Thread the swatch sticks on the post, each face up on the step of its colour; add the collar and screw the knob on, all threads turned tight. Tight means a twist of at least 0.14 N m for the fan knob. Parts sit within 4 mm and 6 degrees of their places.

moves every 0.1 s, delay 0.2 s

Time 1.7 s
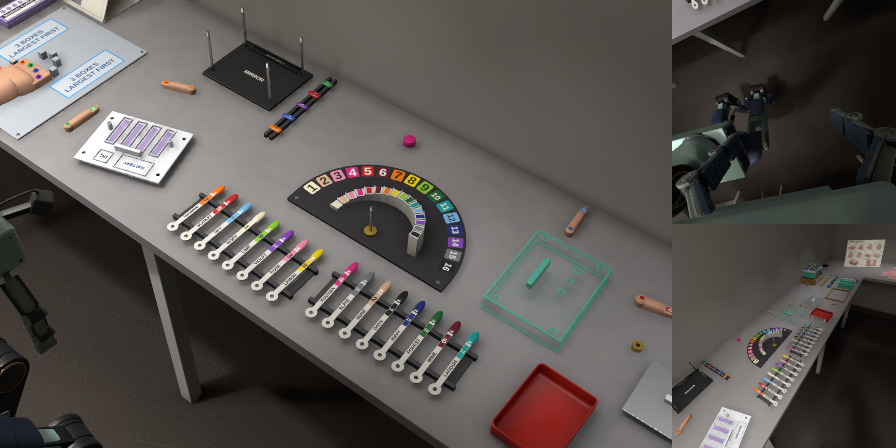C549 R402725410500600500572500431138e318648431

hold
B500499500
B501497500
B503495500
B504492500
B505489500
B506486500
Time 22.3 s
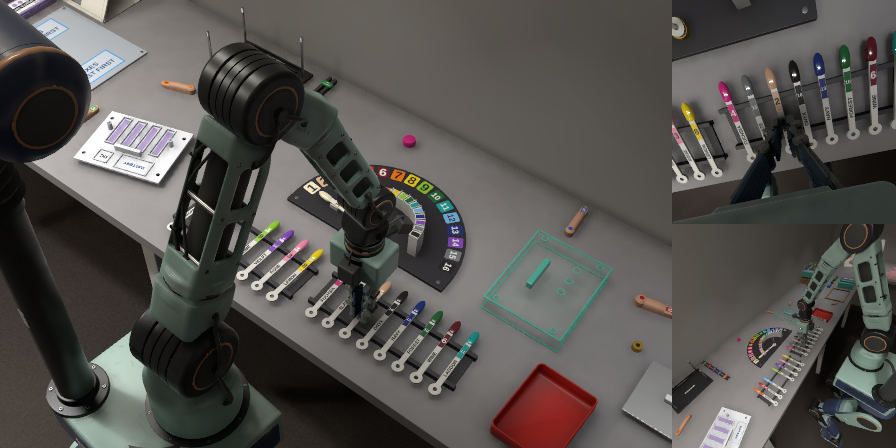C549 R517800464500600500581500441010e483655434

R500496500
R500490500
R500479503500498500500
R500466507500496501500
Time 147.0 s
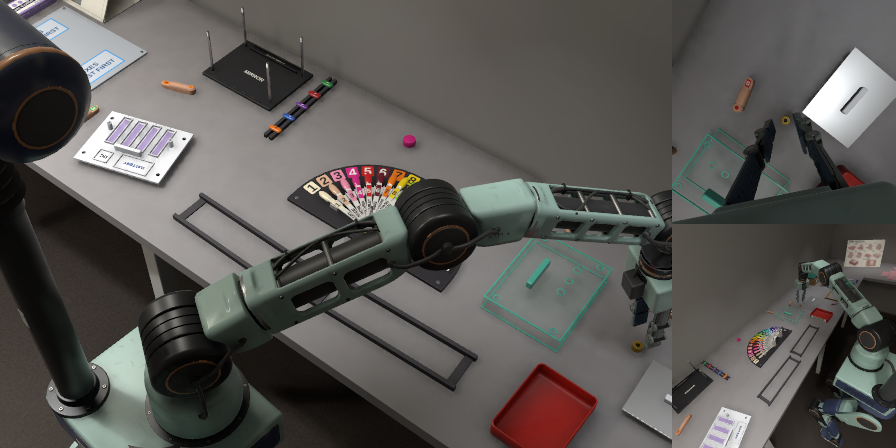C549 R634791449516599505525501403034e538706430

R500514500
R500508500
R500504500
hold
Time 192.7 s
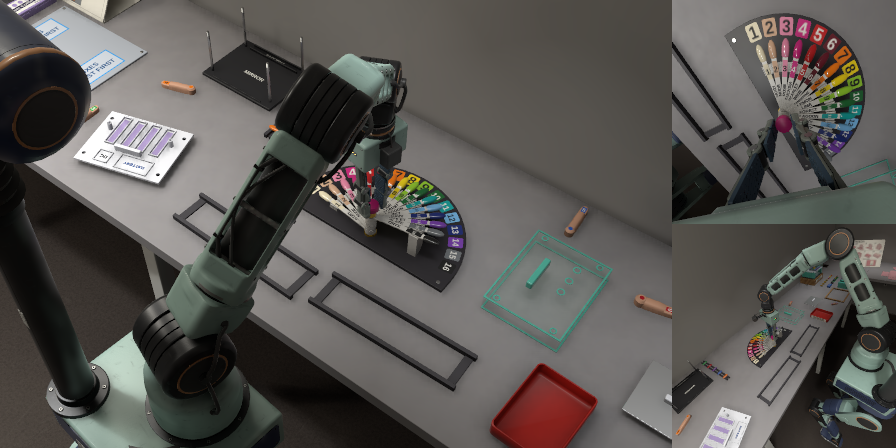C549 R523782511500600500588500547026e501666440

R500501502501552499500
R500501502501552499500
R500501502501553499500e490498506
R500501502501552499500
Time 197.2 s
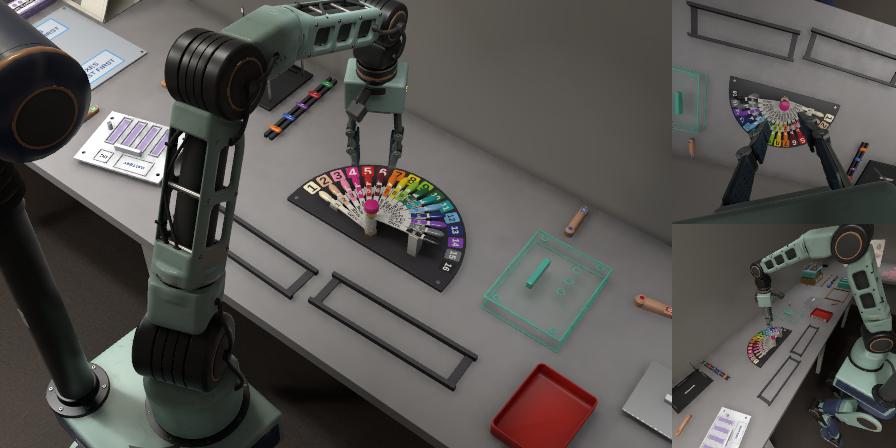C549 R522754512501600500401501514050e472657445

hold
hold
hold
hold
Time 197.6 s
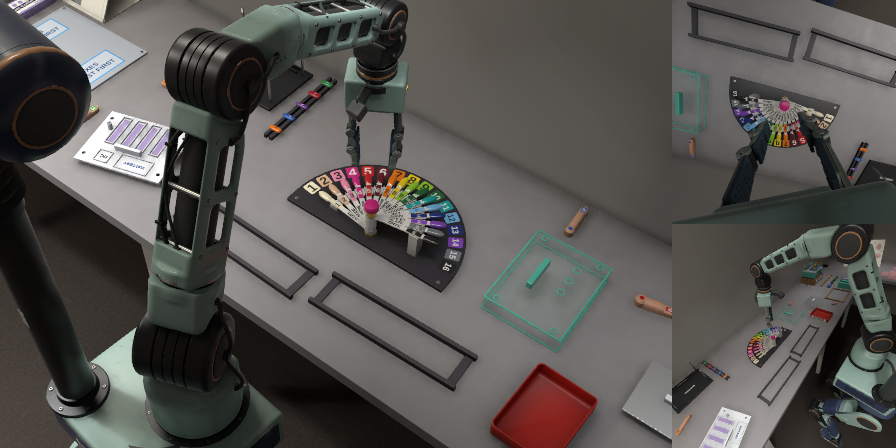C549 R522754511501600500401501514050e472657445

hold
hold
hold
hold
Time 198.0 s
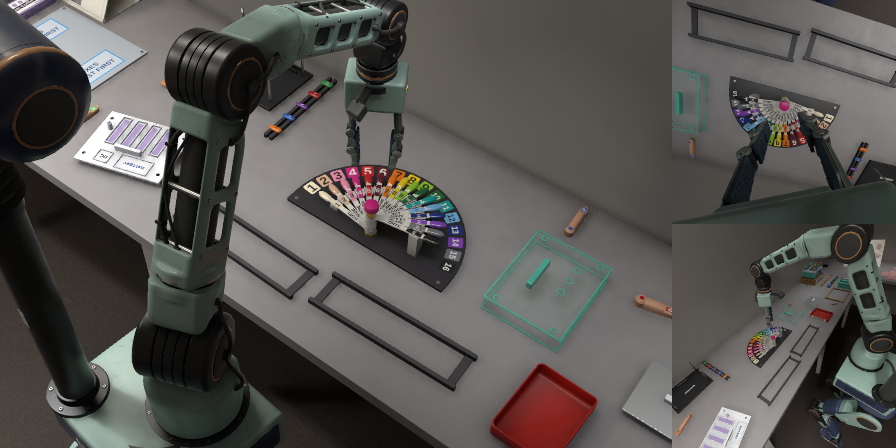C549 R522754511501600500401501514050e472657445

done
